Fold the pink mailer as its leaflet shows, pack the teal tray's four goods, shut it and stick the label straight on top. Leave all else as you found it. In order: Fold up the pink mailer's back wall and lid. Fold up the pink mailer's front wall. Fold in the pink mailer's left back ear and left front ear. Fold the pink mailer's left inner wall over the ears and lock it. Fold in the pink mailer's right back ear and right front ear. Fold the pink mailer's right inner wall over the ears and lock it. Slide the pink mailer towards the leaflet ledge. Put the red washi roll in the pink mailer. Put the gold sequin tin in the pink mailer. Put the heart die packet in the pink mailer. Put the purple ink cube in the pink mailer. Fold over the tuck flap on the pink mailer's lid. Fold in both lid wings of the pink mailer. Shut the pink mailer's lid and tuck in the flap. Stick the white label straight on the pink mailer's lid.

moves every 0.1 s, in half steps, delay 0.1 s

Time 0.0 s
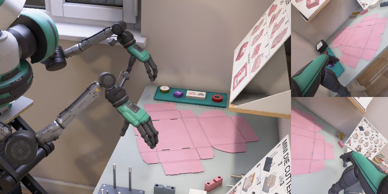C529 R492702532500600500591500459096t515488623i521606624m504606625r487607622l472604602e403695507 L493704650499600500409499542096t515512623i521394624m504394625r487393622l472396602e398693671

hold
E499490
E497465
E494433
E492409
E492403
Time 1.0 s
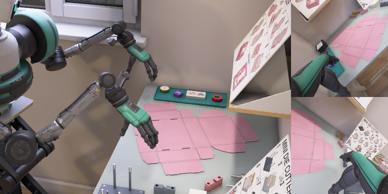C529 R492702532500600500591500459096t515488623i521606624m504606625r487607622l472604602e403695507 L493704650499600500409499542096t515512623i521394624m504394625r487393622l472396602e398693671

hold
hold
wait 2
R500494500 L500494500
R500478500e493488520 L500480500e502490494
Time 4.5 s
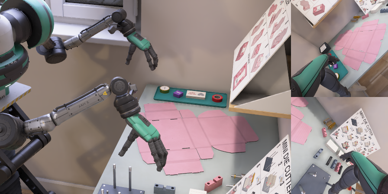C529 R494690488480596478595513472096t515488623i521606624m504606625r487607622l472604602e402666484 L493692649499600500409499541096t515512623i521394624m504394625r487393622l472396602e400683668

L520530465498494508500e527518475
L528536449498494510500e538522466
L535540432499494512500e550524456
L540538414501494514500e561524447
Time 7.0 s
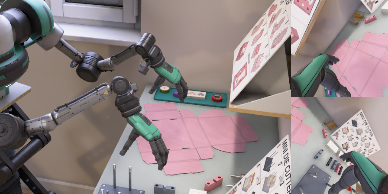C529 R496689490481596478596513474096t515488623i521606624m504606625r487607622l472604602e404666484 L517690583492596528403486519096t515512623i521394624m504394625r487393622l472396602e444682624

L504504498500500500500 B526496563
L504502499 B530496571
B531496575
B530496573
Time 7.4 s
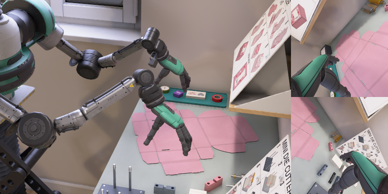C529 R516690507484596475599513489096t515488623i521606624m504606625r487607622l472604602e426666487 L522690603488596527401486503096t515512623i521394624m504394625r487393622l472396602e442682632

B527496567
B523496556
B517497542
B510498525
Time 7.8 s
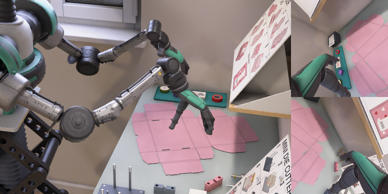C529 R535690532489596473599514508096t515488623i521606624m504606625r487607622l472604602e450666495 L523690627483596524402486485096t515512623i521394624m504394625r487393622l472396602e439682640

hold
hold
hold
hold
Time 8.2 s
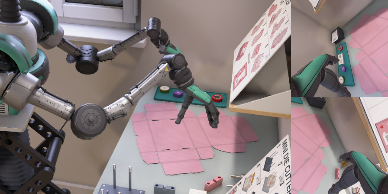C529 R538689538490596472598513512096t515488623i521606624m504606625r487607622l472604602e455666497 L522690632482596523403486480096t515512623i521394624m504394625r487393622l472396602e438682642

hold
E499502
E492517
E480545
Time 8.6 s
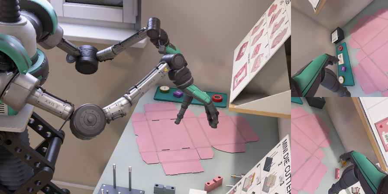C529 R538690538490596472598513512096t515488623i521606624m504606625r487607622l472604602e455666497 L522690632482596523403486481096t515512623i521394624m504394625r487393622l472396602e438682642

E465579
E453606
E449616
E454605
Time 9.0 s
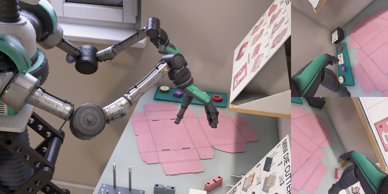C529 R538690538491596472598513512096t515488623i521606624m504606625r487607622l472604602e455666497 L522690632482596523403487481096t515512623i521394624m504394625r487393622l472396602e438682642

E467575
hold
hold
hold
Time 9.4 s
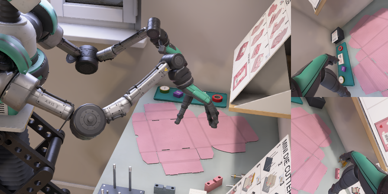C529 R538690538490596472598513512096t515488623i521606624m504606625r487607622l472604602e455666497 L522690632482596523403486480096t515512623i521394624m504394625r487393622l472396602e438682642

hold
hold
hold
R498542498 L501542496
R496586497 L502584490
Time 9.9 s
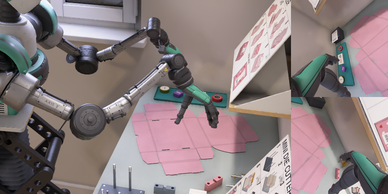C529 R538690538490596472598513512096t515488623i521606624m504606625r487607622l472604602e455666497 L522690632482596523403486480096t515512623i521394624m504394625r487393622l472396602e438682642

R495616495 L500614488
R497608495500502500500 L502608488500502500500
R497600495 L501600492
R496588499 L501586494
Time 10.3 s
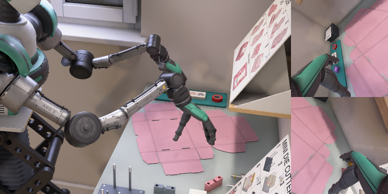C529 R537711537490596472598514511096t515488623i521606624m504606625r487607622l472604602e450674497 L523712630482596523403486481096t515512623i521394624m504394625r487393622l472396602e431688640

R498574500 L498574498
R498564500 L498564500
R498548500 L500546500
R500530502 L500530500
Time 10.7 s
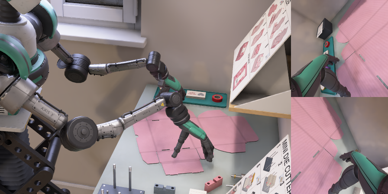C529 R537725537490596472598514511096t515488623i521606624m504606625r487607622l472604602e448677498 L523725629482596523403486481096t515512623i521394624m504394625r487393622l472396602e428691639

R500512502
L498506500
hold
Ri502500500
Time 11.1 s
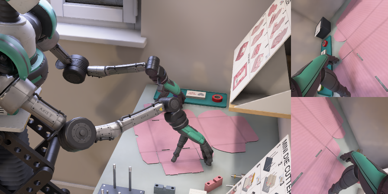C529 R537728537491596473599512511096t515488623i520606624m504607625r487607622l472604602e447678499 L522728629483596523403487482096t515512623i521394624m504393625r487393622l472396602e427691639

hold
R495506503 L496504499
R486506512i503500500 L489504494
R470504517499502504500 L483504493500502502500
R455504512499506504500i503498501 L480504496500508502500i501502501
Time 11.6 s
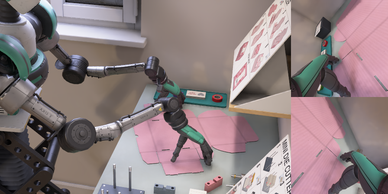C529 R536728538492596473599512511096t515488623i520608623m503607625r487607622l472604602e447678499 L522728629483596523403487481096t515512623i520393624m504393625r487393622l472396602e426692639

R444504504499510504500e478520478 L477504502500512502500m501502501
R435504500499514504500i502496502 L475504504499514504500
R425504498499516504500i501495502m501498501 L473504505501516504500i501503501m501503501
R417504499499518504500i500495502 L473504505501516504500
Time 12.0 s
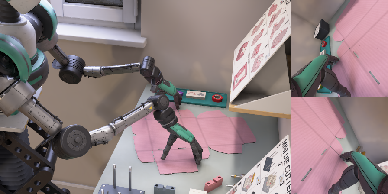C529 R526728540490596473599512505096t515488623i522609623m504607625r487607622l472604602e442683495 L518729628485596524401488488096t515512623i521393624m504392625r487393622l472396602e422693642

R413504500499518504500i500495502 L471504505499518504500
R410504502499520506500 L469504504499520504500m501503500
R408504503499520506500i500496501m500498500 L467504504499520504500i501504501
R409504506499520506500 L467504502500520502500
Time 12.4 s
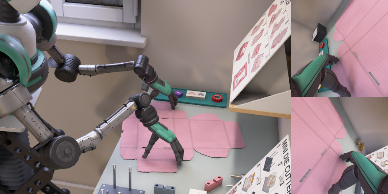C529 R510728540487596475599511493096t515488623i522606624m504607626r487607622l472604602e434689491 L513728629488596526401488500096t515512623i521393624m504394625r487393622l472396602e416693646

R414504505499518504500i500496501e465520492 L469504500499518504500i501504502m500501500
R418504505499518504500i500495502m500501500e469516492 L472504499501516504500i501505502m499499500
R426504505499516506500 L474504499501516504500
R438504505499514506500i499495502 L476504498501514504500
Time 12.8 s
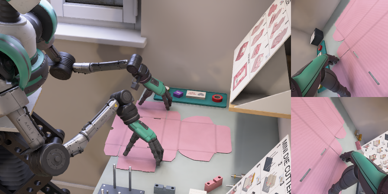C529 R493728541484596477597511481096t515488623i522607624m504605626r487607622l472604602e427693489 L507729630492596527401488512096t515512623i521393624m505395625r487393622l472396602e410693651

R459492501 L486492499499510504500i501505502m500499500
R485474495499504504500 L502474500
R521446484 L507446493500512502500i501504501
R551422475i500502499 L495420473500530500500i500498499
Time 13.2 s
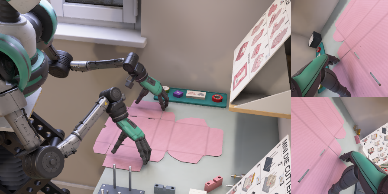C529 R485725541481596478596513474096t515488623i521602625m504606626r487607622l472604602e425694489 L505726629492596528403487519096t515512623i522398625m504394625r487393622l472396602e410691653

R569410470i500503499 L473420456496546499500i499496499
R573406469i500504499 L458438450488552498500i499496499
R559424476 L445470447476554498500
R533458488 L435496445466554496500
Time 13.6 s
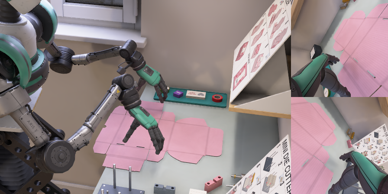C529 R497709536481596478596514474096t515488623i521604625m504606626r487607622l472604602e433689490 L501713622501597526411489544096t515512623i521394624m504394625r487393622l472396602e409689658

L429512446458554496500
L427516446456554496500
L443512457464542497500
L470508476480522498500
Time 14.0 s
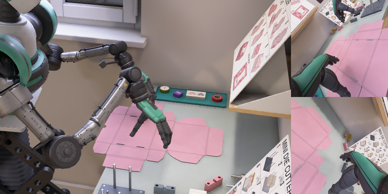C529 R501704534481596478596514474096t515488623i521606624m504606626r487607622l472604602e436687490 L488713611508600499433507574096t515512623i521394624m504394625r487393622l472396602e395688662

hold
hold
hold
B499500500
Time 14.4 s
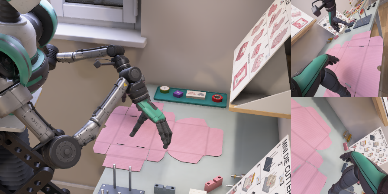C529 R501704534481596478596513474096t515488623i521606624m504606626r487607622l472604602e436687490 L485714607509599489441514579096t515512623i521394624m504394625r487393622l472396602e392688662

B491502499
B477504498
B467506497
B467506497
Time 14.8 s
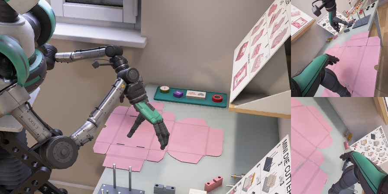C529 R497705535480595478595514474096t515488623i521606624m504606626r487607622l472604602e433687491 L481715608508599489441513580096t515512623i521394624m504394625r487393622l472396602e389688662

B479505498
hold
hold
hold
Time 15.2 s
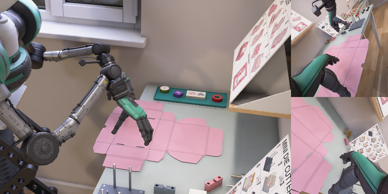C529 R487704536481596478596513473096t515488623i521606624m504606626r487607622l472604602e423687493 L472714609509599489441514580096t515512623i521394624m504394625r487393622l472396602e380688664

hold
L492494501
hold
hold
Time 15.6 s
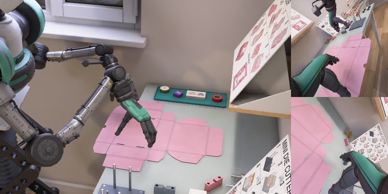C529 R488704536481596478595513473096t515488623i521606624m504606626r487607622l472604602e424687492 L472714609508599489442514580096t515512623i521394624m504394625r487393622l472396602e381688664

hold
hold
hold
Lt501499500i500499500
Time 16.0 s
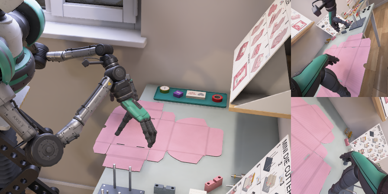C529 R488704536480596478595513473096t515488623i521606624m504606626r487607622l472604602e423687493 L473714609508599489441514580096t515512623i521394624m504394625r487393622l472396602e380688664

Lt524485503i501491496m500495499r500499500
Lt552456494i503480490m500483497r499490497l499497498
Lt556427475i505465476m500468489r497479491l496495496
Lt527413457i505470475m500463481r496475486l491488490
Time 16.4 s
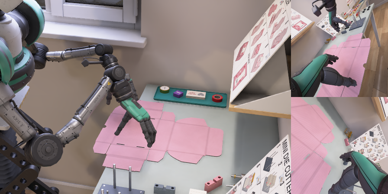C529 R488704536481596478595513473096t515488623i521606624m504606626r487607622l472604602e423687493 L473714609508599489441514580088t557484622i523380618m504381623r487386620l471395602e380688664

Lt488427458i503483483m500477485r496476482l489482483
Li501495494m500490491r498485487l492486486
Lm500494494r499491491
Lt492495497l499497496
